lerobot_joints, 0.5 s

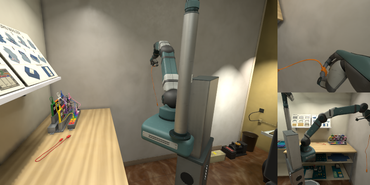R joints 50 31 52 52 -42, 496 -540 479, -15 -45 -88, 95 -31 0, 5, tips 17 33 106, 18 60 107, 6 45 63. Torso joints 650. Base. Camera -239 712 501, 59 -78 -20, -79 -61 3
{"j1.pos": 50.1, "j2.pos": 30.7, "j3.pos": 51.7, "j4.pos": 52.3, "j5.pos": -41.5, "grip.pos": 5, "thumb_x.pos": 17.1, "thumb_y.pos": 33.0, "thumb_z.pos": 106.2, "index_x.pos": 18.1, "index_y.pos": 60.1, "index_z.pos": 107.5, "middle_x.pos": 6.3, "middle_y.pos": 45.3, "middle_z.pos": 62.6, "t1.pos": 649.6, "forward.pos": 0.0, "left.pos": 0.0, "turn_left.pos": 0.0}

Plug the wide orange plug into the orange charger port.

{"j1.pos": 50.0, "j2.pos": 30.7, "j3.pos": 51.6, "j4.pos": 52.3, "j5.pos": -41.4, "grip.pos": 0, "thumb_x.pos": 18.1, "thumb_y.pos": 40.5, "thumb_z.pos": 102.3, "index_x.pos": 19.1, "index_y.pos": 53.1, "index_z.pos": 104.3, "middle_x.pos": 6.3, "middle_y.pos": 44.6, "middle_z.pos": 62.7, "t1.pos": 649.6, "forward.pos": 0.1, "left.pos": 0.0, "turn_left.pos": 13.8}
